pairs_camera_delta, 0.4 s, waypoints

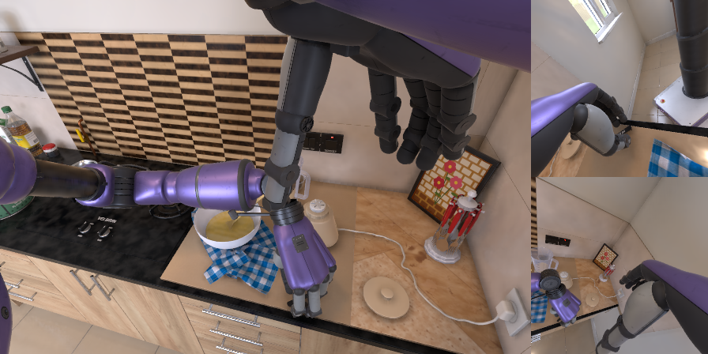R 99 -15 371, 5 78 62, 87 -34 35, 168, tips 26 -18 216, 37 182 218, 7 183 219, -22 184 213, -49 181 180. L 84 343 817, 5 78 62, -39 -56 73, 34, tips 26 -51 218, 42 -112 219, 11 -112 219, -17 -71 116, -37 -69 104. Camera 823, -5 -78 -63

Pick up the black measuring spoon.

R: position x=+0 y=+0 z=+0 | L: position x=+1 y=+13 z=+11 rotation rx=+0.2 ry=+0.1 rz=-0.3 thumb thumb_x=+0 thumb_y=+0 thumb_z=+0 index index_x=-1 index_y=+1 index_z=+0 middle middle_x=+0 middle_y=+0 middle_z=+0 ring ring_x=+0 ring_y=+0 ring_z=+0 little little_x=+0 little_y=+0 little_z=-1
